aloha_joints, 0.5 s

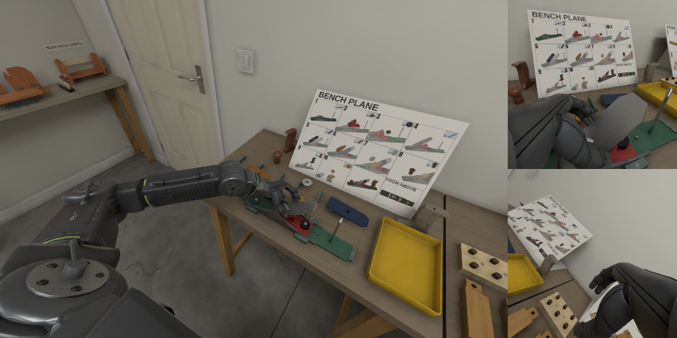R joints 133 116 -120 129 77 -47 7, 432 -399 1042, 41 9 -91, 89 19 42, 52, tips 11 7 104, 18 72 105, 3 72 105, -8 31 50, -17 32 45. L joints 41 59 -55 118 63 -39 58, 483 108 912, -9 -66 -74, -99 15 -1, 45, tips 12 -10 105, 20 -67 105, 6 -67 105, -8 -36 47, -18 -35 43. Torso joints 698. Base. Camera 126 39 1375, 66 35 -67, 47 -88 0
[0.710, 1.022, -0.958, 2.064, 1.102, -0.678, 1.013, 0.55, 0.012, -0.010, 0.105, 0.020, -0.067, 0.105, 0.006, -0.067, 0.105, -0.008, -0.036, 0.047, -0.018, -0.035, 0.043, 2.328, 2.017, -2.096, 2.250, 1.336, -0.819, 0.115, 0.65, 0.011, 0.007, 0.104, 0.018, 0.072, 0.105, 0.003, 0.072, 0.105, -0.008, 0.031, 0.050, -0.017, 0.032, 0.045, 0.698, 0.000, 0.000, 0.000]

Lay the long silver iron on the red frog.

[0.709, 1.020, -0.960, 2.065, 1.099, -0.679, 1.015, 0.58, 0.012, -0.009, 0.105, 0.020, -0.069, 0.105, 0.006, -0.069, 0.105, -0.008, -0.037, 0.047, -0.017, -0.034, 0.044, 2.328, 2.017, -2.096, 2.249, 1.336, -0.819, 0.114, 0.64, 0.011, 0.007, 0.104, 0.018, 0.072, 0.105, 0.003, 0.072, 0.105, -0.008, 0.031, 0.050, -0.016, 0.031, 0.046, 0.698, 0.000, 0.000, 0.000]
